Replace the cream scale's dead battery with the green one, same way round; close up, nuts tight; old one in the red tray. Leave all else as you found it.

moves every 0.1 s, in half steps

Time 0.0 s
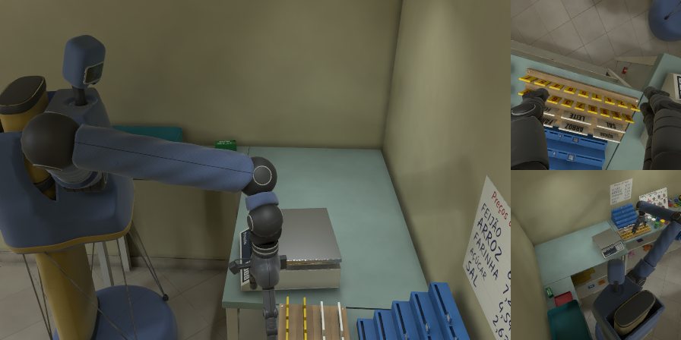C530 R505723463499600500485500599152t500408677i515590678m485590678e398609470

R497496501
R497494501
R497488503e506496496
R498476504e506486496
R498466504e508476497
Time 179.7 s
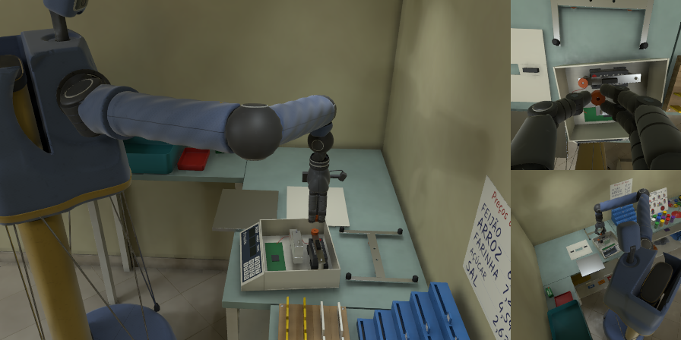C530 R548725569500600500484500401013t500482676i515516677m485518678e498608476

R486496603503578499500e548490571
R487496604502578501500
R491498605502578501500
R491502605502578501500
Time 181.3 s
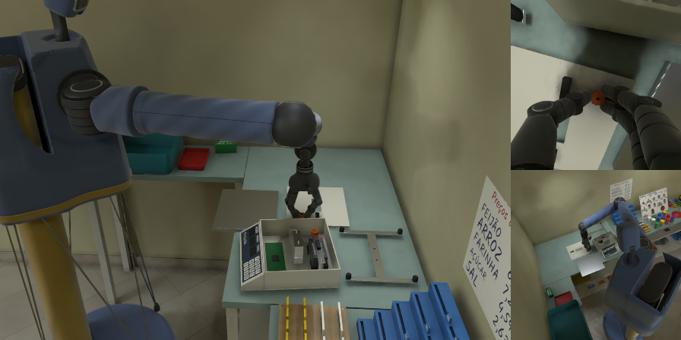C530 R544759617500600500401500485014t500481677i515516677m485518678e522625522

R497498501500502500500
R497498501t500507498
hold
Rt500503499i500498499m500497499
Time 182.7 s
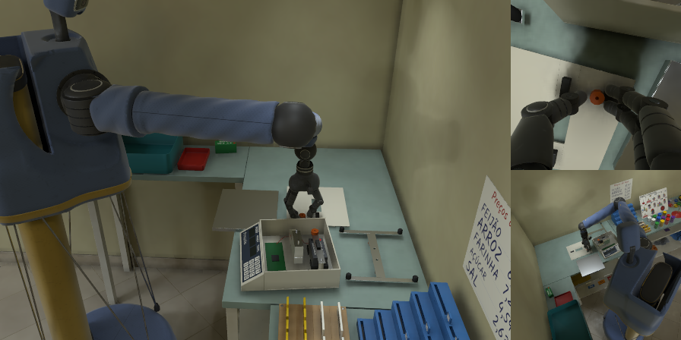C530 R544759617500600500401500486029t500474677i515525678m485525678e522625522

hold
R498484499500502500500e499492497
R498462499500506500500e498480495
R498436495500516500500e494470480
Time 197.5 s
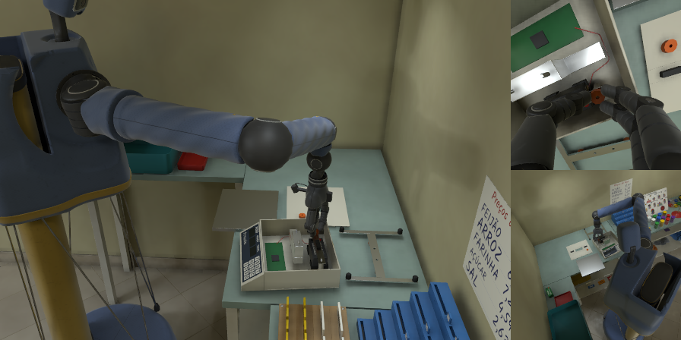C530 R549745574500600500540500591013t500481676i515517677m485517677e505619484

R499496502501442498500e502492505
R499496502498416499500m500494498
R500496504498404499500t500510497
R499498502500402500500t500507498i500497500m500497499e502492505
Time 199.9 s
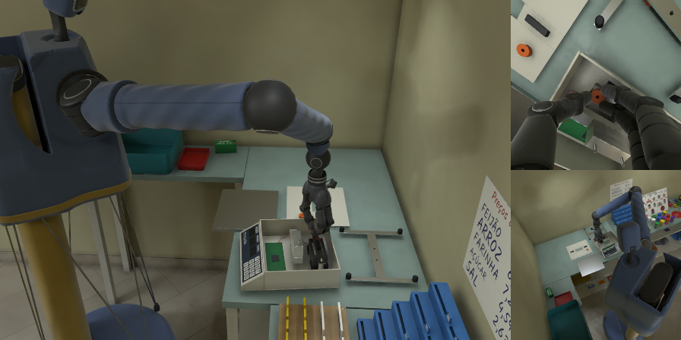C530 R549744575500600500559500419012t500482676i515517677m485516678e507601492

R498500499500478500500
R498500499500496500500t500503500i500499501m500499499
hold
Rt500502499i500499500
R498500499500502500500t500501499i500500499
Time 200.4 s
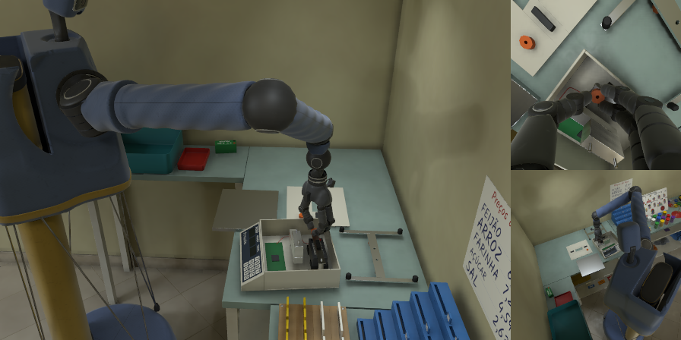C530 R549744575500600500563500422012t500482676i515517677m485516677e507601493

R498500499500504500500t500499499i500501499m500501500e501518494
R498498499500508500500t500498500i500503500m500502501e499522488
R498494499500516500500t500497500i500504500m500504501e497520488
R500494500500548500500i500502500
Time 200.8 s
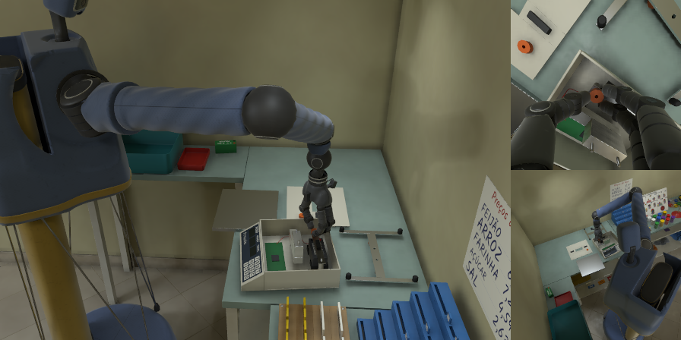C530 R549744575500600500554500416017t500479676i515520677m485518678e507603491

R499496502500580500500t500498500
R497498501500596500500m500503500
R497498501500600500500t500498501i500501501e501522494
R499496502500600500500i500502501m500502500
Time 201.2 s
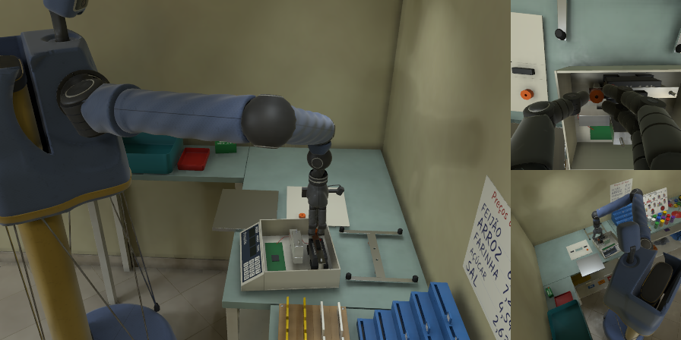C530 R550744575500600500488500401021t500477676i515521677m485522678e506608489

R499496502500600500500e500514496
R500496500500600500500t500499500m500501500
R500496500500600500500i500501500
R498498499500600500500e499518493
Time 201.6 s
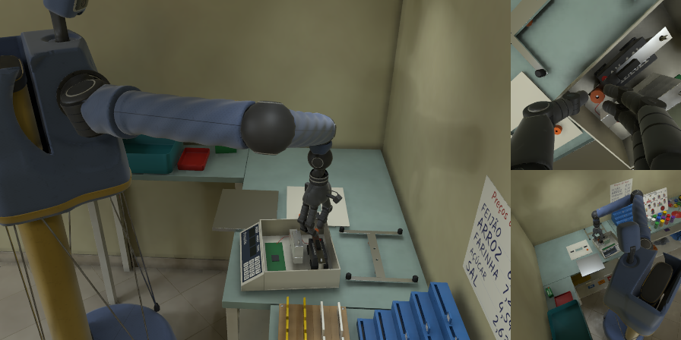C530 R550744575500600500424500435024t500476676i515522678m485522678e506611487

R496498498500600500500
R497496501500600500500e500516496
R497498501500600500500
R498496499500600500500e498510495
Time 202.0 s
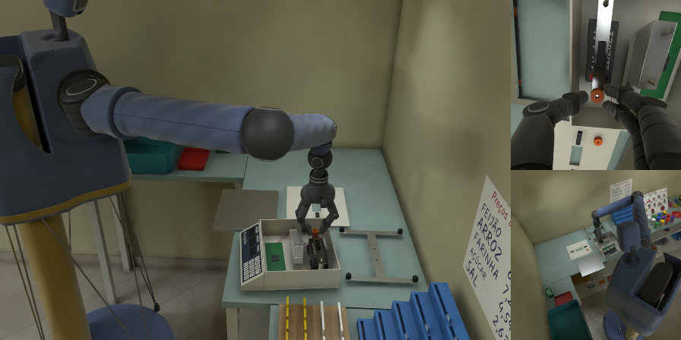C530 R550744575500600500400500502024t500476676i515522678m485523678e506614486

R496498498500600500500
R496496500500600500500
R496496500500600500500e500516496
R496496498500600500500
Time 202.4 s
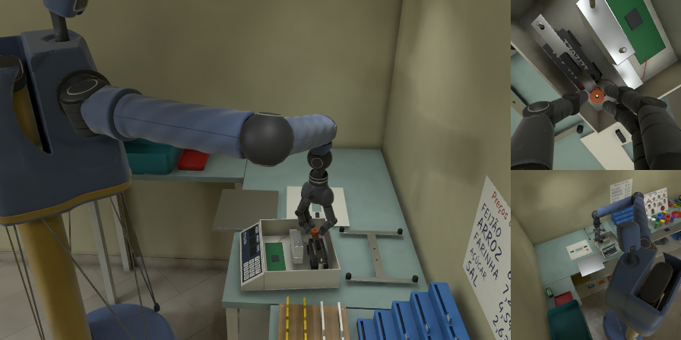C530 R550744574500600500428500569024t500476676i515522678m485523678e505616485

R496498500502600501500e499512497
R496498500502600501500
R496496500500598500500e499508497
R496496500500594500500e501500503
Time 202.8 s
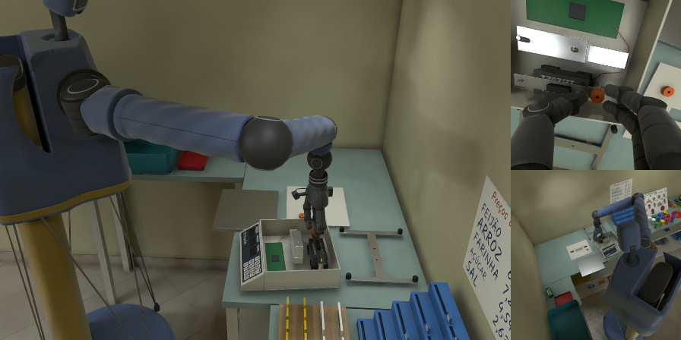C530 R549744574500600500492500600024t500476676i515522678m485523678e505618484

R497498503500594500500
R497500503500596500500
R496502500500596500500e499516497
R496500500500566500500
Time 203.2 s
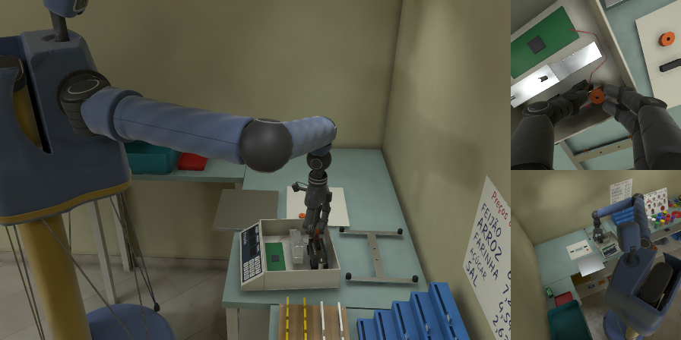C530 R549745574500600500556500583024t500476676i515522678m485523678e505620484

R497496501501528498500
hold
R497498501500500500500
Rt500502500i500499500m500498500
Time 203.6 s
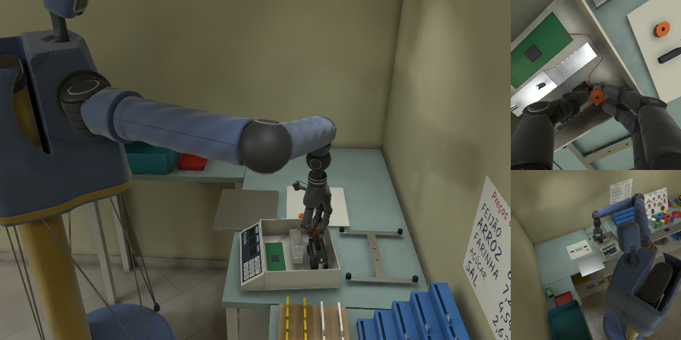C530 R549745574500600500561500579024t500476676i515522678m485523678e505620484

R499498502500498500500t500505500i500496500m500496500
R498496504500496500500m500496500
R497496503500494500500t500501500i500496500m500496500
R497496501500492500500t500502499i500501500m500499500
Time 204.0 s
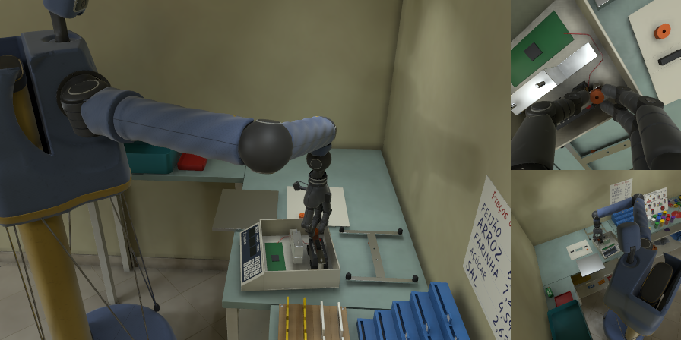C530 R549745574500600500558500581018t500478677i515519678m485519678e505620484

R497496501500488500500t500506498i500498499m500497499
R497498501500486500500t500511496i500495498m500494498
R497498501500482500500t500511496i500493498m500493497
R499496502500474500500t500512496i500493498m500492497e503496503
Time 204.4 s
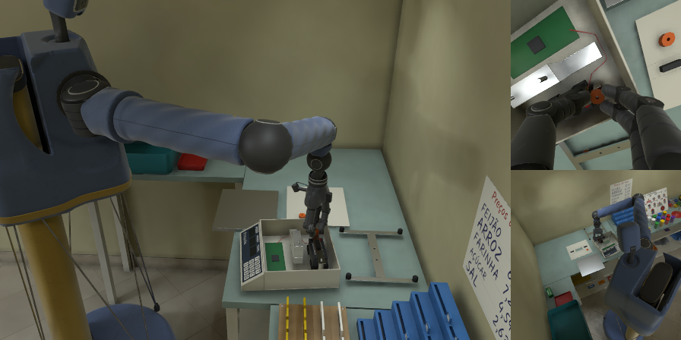C530 R549745574500600500548500588015t500480676i515518677m485518677e505620484

R499496502501448498500t500511496
R499496502501422498500e503490508
R499498502498406499500m500494498
R499496502498402499500
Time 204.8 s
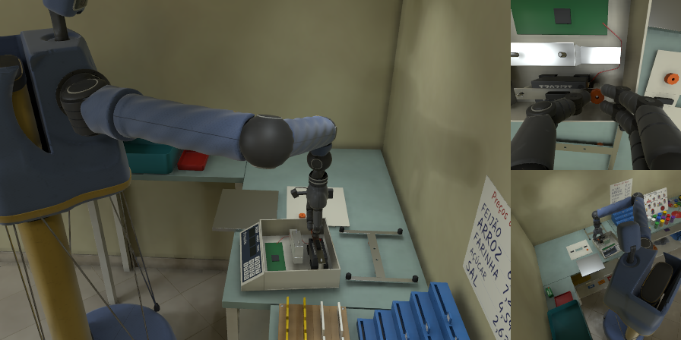C530 R550745574500600500493500600014t500480676i515517677m485517677e505618485

R499498502500402500500e501492503
R499498502500400500500
R498496504500402500500e502486505
R498498504500402500500
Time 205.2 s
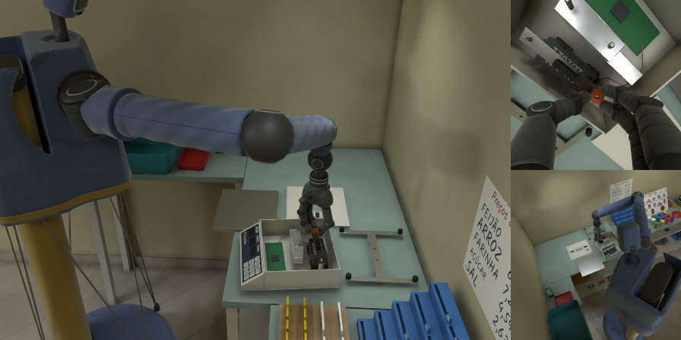C530 R550745574499600500429499570014t500480676i515517677m485517677e506615486

R498498504501402498500
R498498504499402497500e504492506
R497498503498404499500
R498498504498402499500e506488511
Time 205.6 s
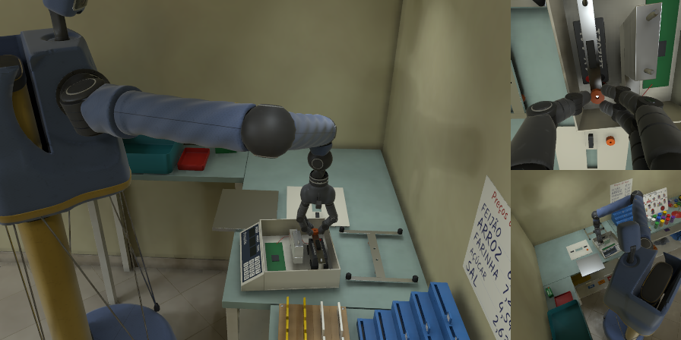C530 R550745575500600500400500506014t500480676i515518677m485517677e506613487

R497498503500402500500
R497496503500402500500e502490505
R497498503500402500500e503488508
R497498503501402498500
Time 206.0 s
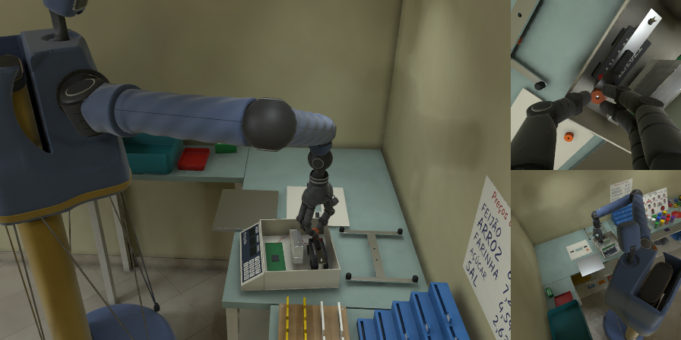C530 R550745575500600500422500438014t500481676i515518677m485517677e507609489

R495498502501402498500e501486507
R496498500500402500500
R497498501498400499500
R497498501498402499500e503488508
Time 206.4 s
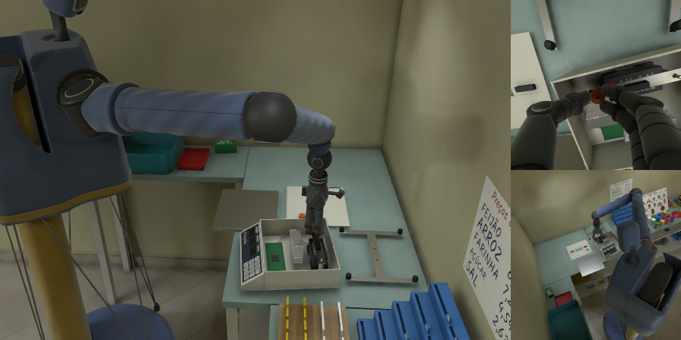C530 R550745575500600500483500402014t500481676i515518677m485517677e507606490

R496498500501402498500
R496498498500404500500e501484507
R498498499500402500500
R498498499500404500500
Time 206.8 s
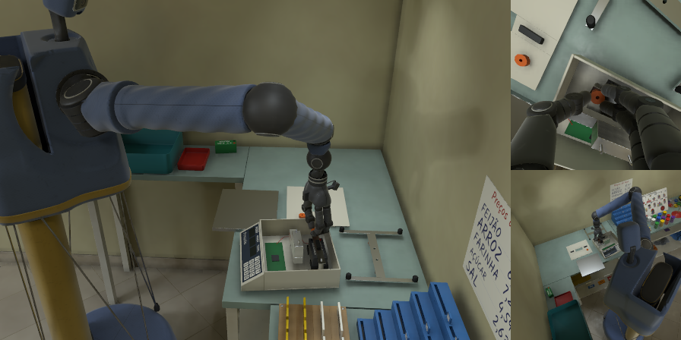C530 R549745575500600500551500414014t500481676i515518677m485517677e507602492

R498498499500434500500e501488507
R498498499499472497500
hold
R500498500500500500500
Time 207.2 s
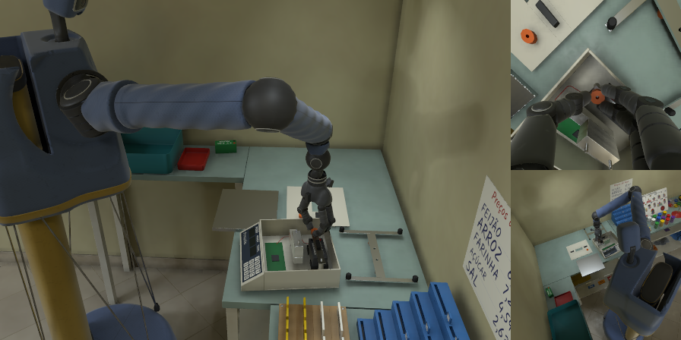C530 R549745575500600500568500427014t500481676i515518677m485517677e507600493

hold
hold
R500498500500504500500t500509497m500494498e502516496
R500498500500506500500t500504499i500497499m500498499e500520491
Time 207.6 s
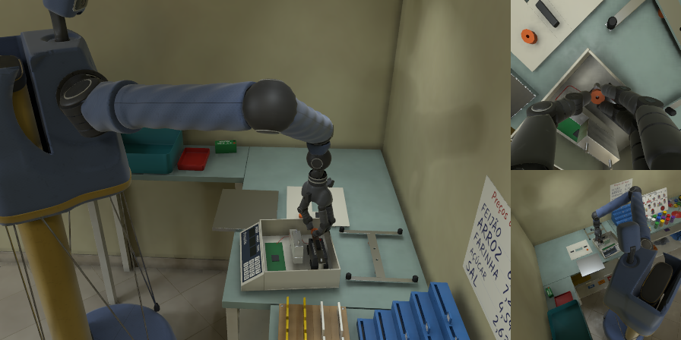C530 R549745575499600500568501426014t500481676i515518677m485517677e507601493

R500496500501508498500t500499500i500501500m500501500e499526488
R500494500501516498500t500498500i500502500m500502500e497522488
R500494500500548500500t500498499i500504500m500503500
R499494502500582500500i500503500
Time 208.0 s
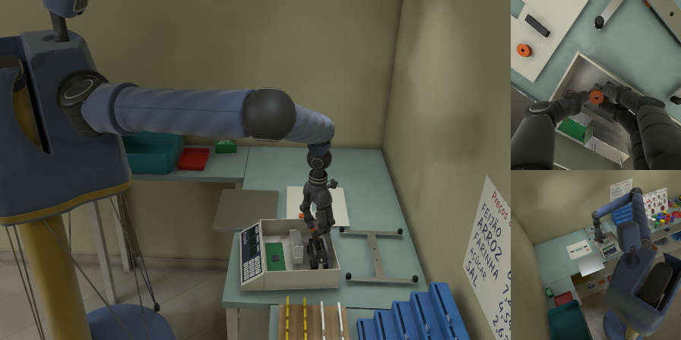C530 R550744575500600500548500412020t500478676i515520677m485520677e507605490

R499496502500598500500
R497496501500602500500t500499500m500502500
R499496502500602500500t500498501i500501501e502518496
R499496502500600500500m500502501
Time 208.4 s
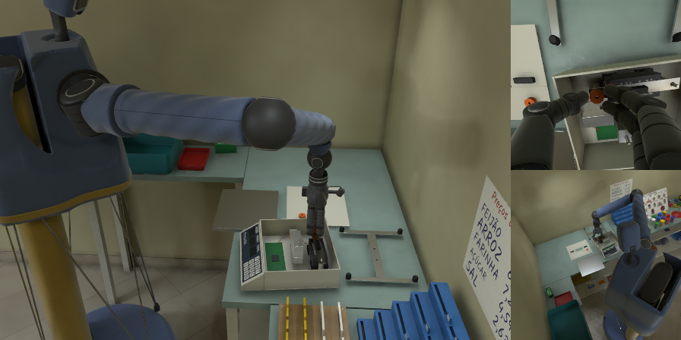C530 R550744575500600500476500403023t500476676i515522678m485522677e506609488

R499496502500600500500e500514496
R498498499500600500500
R498496499500602500500
R498496499500600500500e500518496
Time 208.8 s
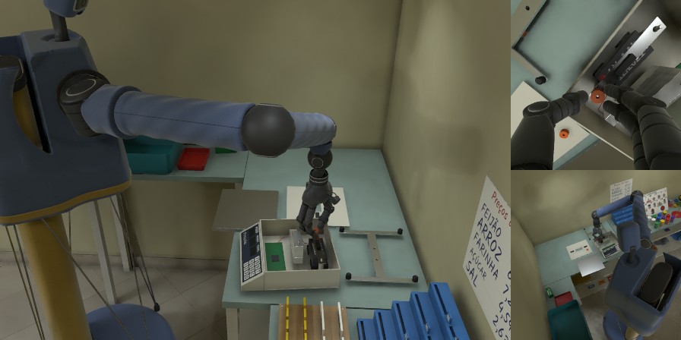C530 R550744575500600500417500445024t500476677i515522678m485523678e506612487

R496498498500600500500
R498496499500602500500i500501500e498510495
R498498499500600500500
R497496501500598500500
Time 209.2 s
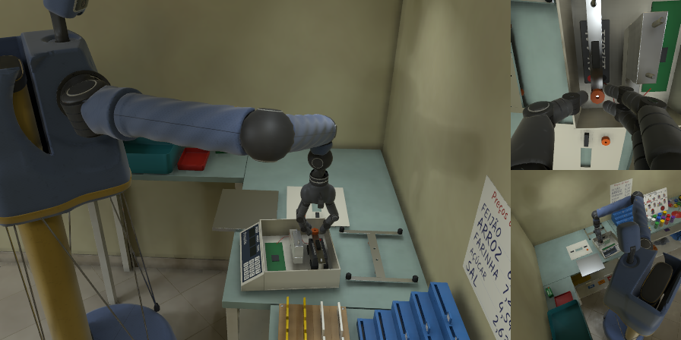C530 R550744575500600500401500515025t500476677i515523678m485523678e506614486

R496496500500598500500e500516496
R496498498500598500500
R496498500502596501500e499512497
R496498500502596501500
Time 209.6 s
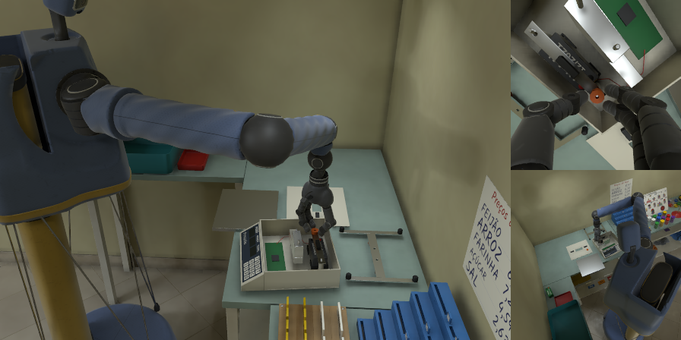C530 R550744574500600500435500576025t500476677i515523678m485523678e505617485

R496496500500594500500
R496498500500594500500e501502503
R496496500500594500500
R497494501500596500500e500504500
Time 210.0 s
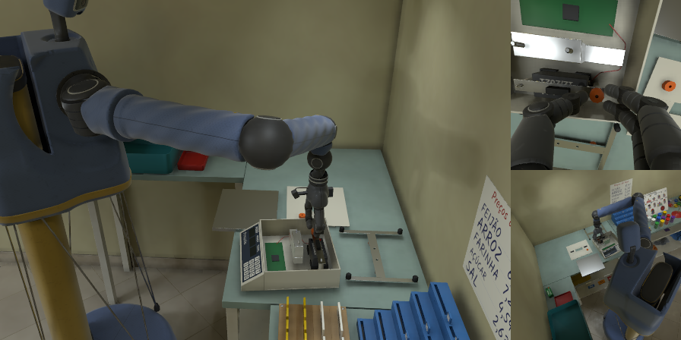C530 R550744574500600500499500600025t500476677i515523678m485523678e505618484

R496498500500596500500
R495502502500596500500
R495502502500584500500e499514497
R497500501500548500500
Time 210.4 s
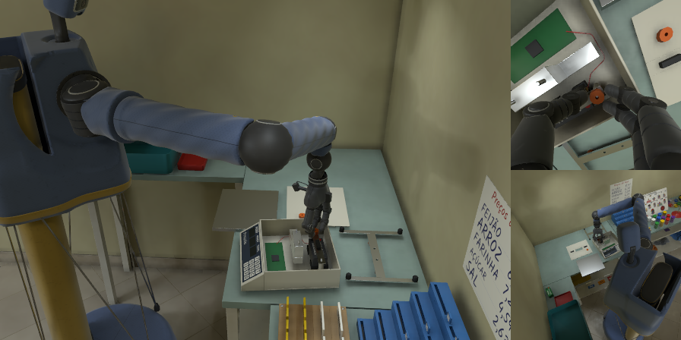C530 R549745574500600500559500581025t500476677i515523678m485523678e505620484

R497496501500516500500
hold
hold
R497498501501496498500t500505500i500494500m500494500
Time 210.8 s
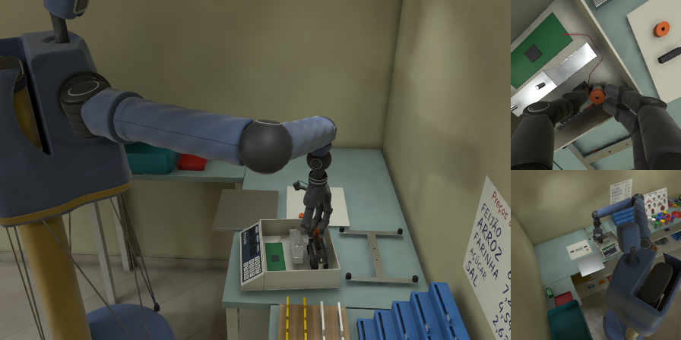C530 R549745574500600500561500579025t500476677i515523678m485523678e505620484

R498498504501494498500
R499498502500492500500t500502500i500498500m500498500
R499496502500492500500t500503499i500498499m500498499
R497496501500490500500t500507497i500496498m500496498
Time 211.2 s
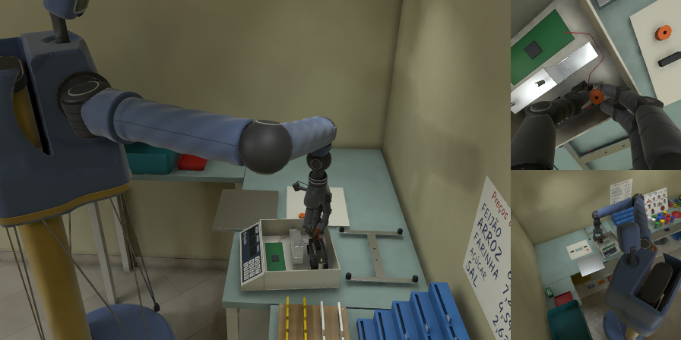C530 R549745574500600500556500583017t500479677i515519678m485518678e505621484

R497496501500486500500t500512495i500492497m500492497
R497496501500480500500
R499496502500470500500t500511496i500493498m500493498
R499496502498444499500i500494498e503494503
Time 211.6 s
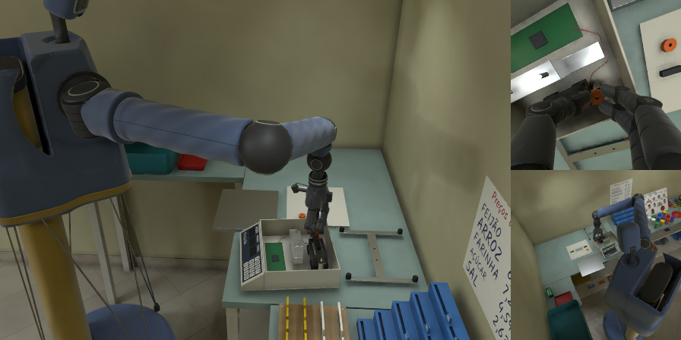C530 R549745574500600500539500592013t500481676i515516677m485516677e505621484

R499496502499418497500
R499496502500404500500e502490505
R499496502500400500500
R501496503500400500500e501490503
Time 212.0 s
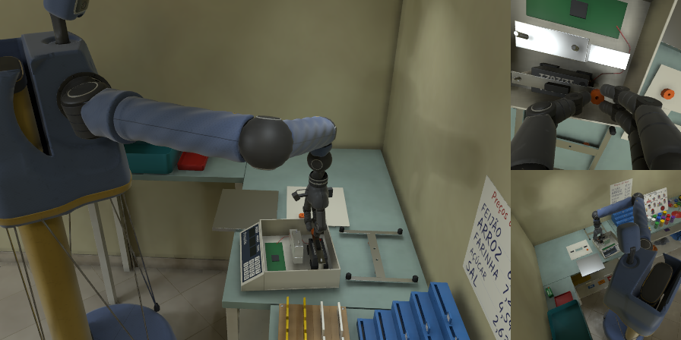C530 R550745574500600500471500596013t500481676i515516677m485516677e505618484

R499496502498402499500
R499496502499402497500e502488505
R498496504501402498500
R498496504500402500500
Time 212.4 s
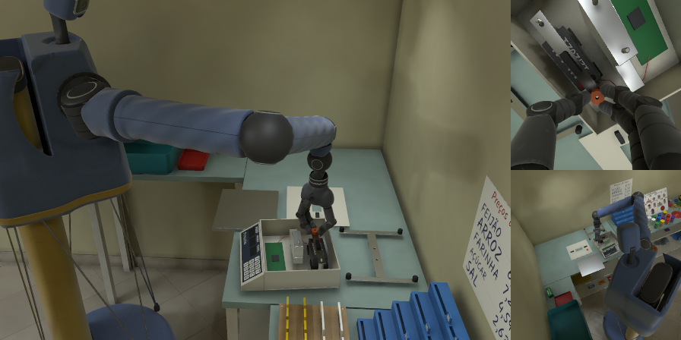C530 R550745574500600501415500553013t500481676i515516677m485516677e505616485

R498496504498402499500e505486509
R498496504498402499500
R498496504498402499500
R497496503500402500500e502490505
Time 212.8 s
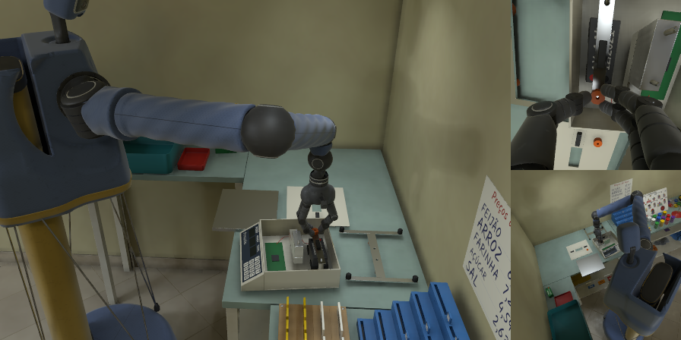C530 R550745575500600500401500484012t500481676i515517677m485516677e506613487

R497496503501402498500
R497496503501402498500
R495496502498402499500e503488508
R497498503498402499500
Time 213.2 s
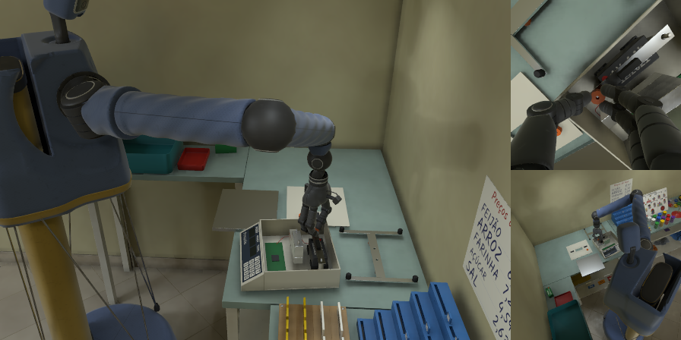C530 R550745575500600500437500422012t500482676i515517677m485516677e506610489

R497496503500402500500e504486511
R496496500500402500500
R496498500501402498500e502486510
R496496500501404498500
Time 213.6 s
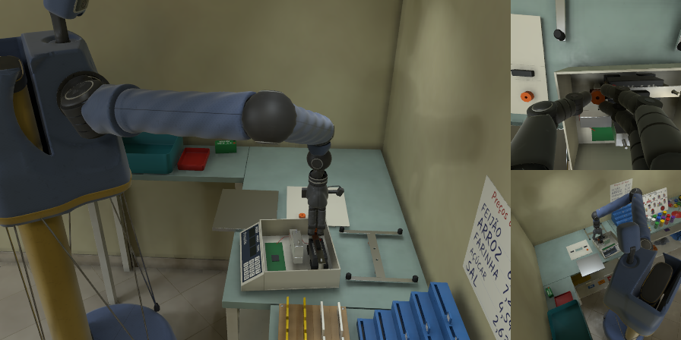C530 R550745575500600500503500400012t500482676i515517677m485516677e507606490

R497496501498402499500
R498498499498400499500e505488513
R498498499500408500500m500492497
R498496499500442500500
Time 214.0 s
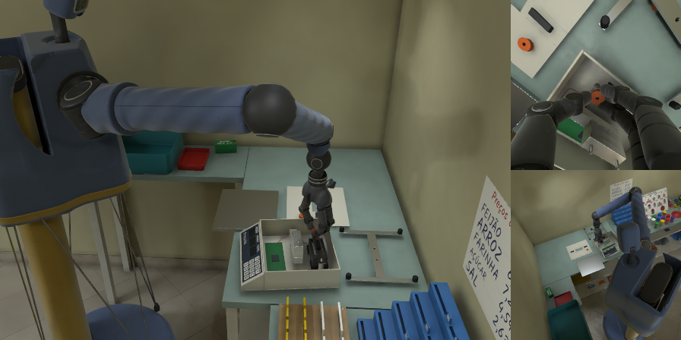C530 R549745575500600500565500424012t500481676i515516677m485516677e507603492

R498496499500478500500
hold
hold
R499498502501504498500t500507498i500496499m500495498
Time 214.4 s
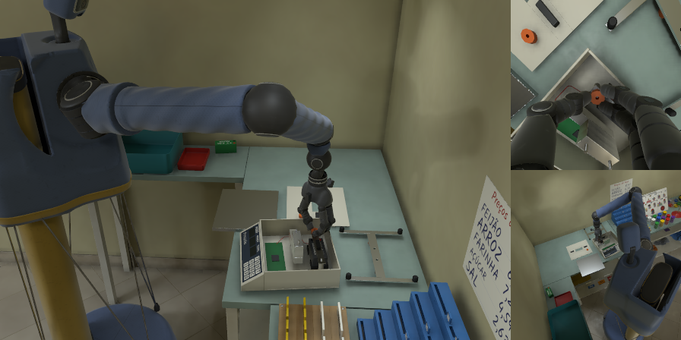C530 R549745575500600500568501427012t500481676i515516677m485516677e507602492

R500498500501506498500t500502499i500498499m500498499e500516496
R500494500500508500500t500499500i500501500m500501500e500524491
R500492500500516500500t500498500i500502500m500502500e500526491
R499494502500548500500t500498500i500504500m500504500e501522494
